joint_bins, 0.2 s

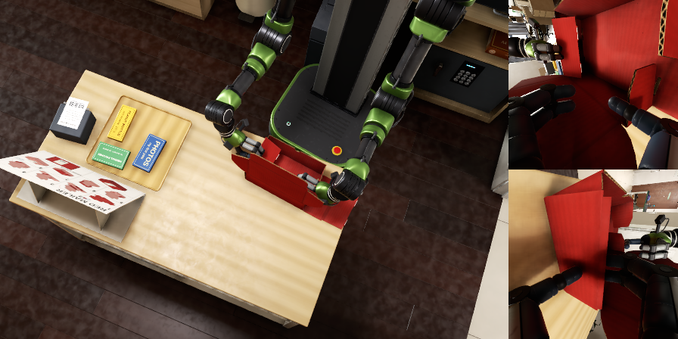R joints 1 15 81 22 -90 -93, 570 -70 831, 3 88 -48, -11 48 87, 26, tips 0 -23 127, 12 22 131, -12 19 132. L joints 4 18 85 15 -95 -91, 601 112 866, 11 -81 -57, 11 58 -81, 41, tips 0 28 128, 12 -30 130, -12 -30 130. Torso joints 613. Base. Camera 1128 227 2548, -28 -16 -95, -52 85 1

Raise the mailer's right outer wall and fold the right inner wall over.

127 128 130 127 127 129 23 128 128 128 128 126 127 128 127 128 127 128 132 125 126 129 119 128 130 128 128 128 128 128 128 128 128 128 128 128
